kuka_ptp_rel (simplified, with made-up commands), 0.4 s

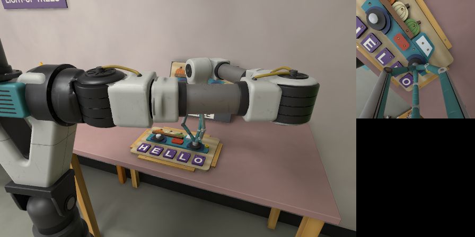R joints 96 87 -95 117 -92 87 -68, 387 -382 65, 0 0 -100, 15 -99 0, 0, tips 0 -4 199, 6 3 199, -5 3 200. Torso joints 293. Base. Camera -341 -427 546, 87 14 -47, 15 -99 -1

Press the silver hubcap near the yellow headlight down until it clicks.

PTP_REL {A1 -0.30, A2 -0.07, A3 -0.15, A4 0.00, A5 -0.21, A6 -0.39, A7 0.09}
GRIP(0.5)
